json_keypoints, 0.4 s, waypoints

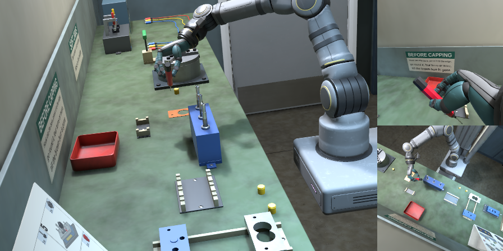R 506 -169 193, 16 72 -67, 99 -16 6, 13, tips 13 24 105, 18 48 106, 4 50 105. Base. Camera 513 1243 685, -3 -90 -42, -99 8 -11
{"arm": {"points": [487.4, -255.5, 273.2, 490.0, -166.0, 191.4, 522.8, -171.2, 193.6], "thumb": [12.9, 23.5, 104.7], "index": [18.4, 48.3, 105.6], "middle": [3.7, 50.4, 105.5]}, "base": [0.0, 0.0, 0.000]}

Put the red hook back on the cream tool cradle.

{"arm": {"points": [574.2, -233.0, 215.0, 568.8, -208.1, 97.3, 588.8, -208.8, 97.9], "thumb": [16.2, 40.7, 99.6], "index": [16.9, 34.4, 99.7], "middle": [3.5, 48.2, 104.3]}, "base": [0.1, 0.0, 0.000]}
